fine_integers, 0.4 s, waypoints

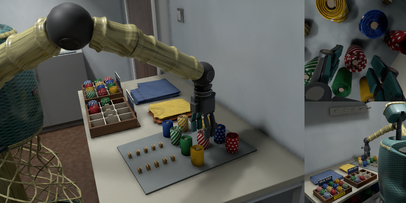R 894 -194 87, 0 -1 -100, 51 -86 1, 62. Base. Camera 721 -1089 630, -1 91 -41, 100 -3 -9
89382,-19403,8683,30218,8326,-55,6172,0,0,0

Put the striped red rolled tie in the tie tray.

89355,-19356,8321,30258,8195,-55,4468,18,0,-3
